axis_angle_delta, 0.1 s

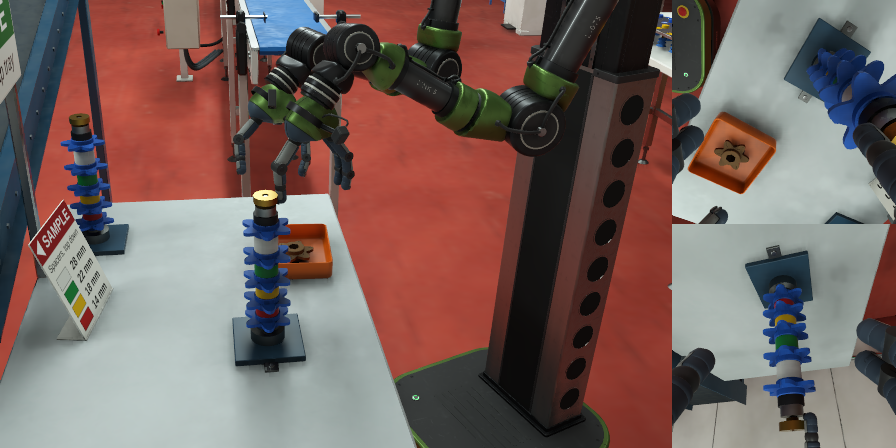R 584 -66 257, 26 51 -82, -89 45 0, 94, tips 0 -56 145, 12 55 146, -12 55 146. L 585 91 283, 0 0 -100, 100 8 0, 101, tips 0 56 147, 12 -62 147, -12 -62 147. Base. Camera 1108 1103 809, -44 -77 -46, -88 48 3

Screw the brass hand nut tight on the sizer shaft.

right position: 0.1 0.1 0.0; rotation: -0.81 0.59 -0.02 0.1; gripper: 9.4; thumb: 0.0 0.0 0.0; index: 0.0 0.0 0.0; middle: 0.0 0.0 0.0
left position: 1.3 2.1 -0.1; rotation: -0.20 0.08 0.98 0.6; gripper: 11.5; thumb: 0.0 1.4 -0.4; index: 0.0 0.0 0.0; middle: 0.0 0.0 0.0
base: 0.0 0.0 0.0
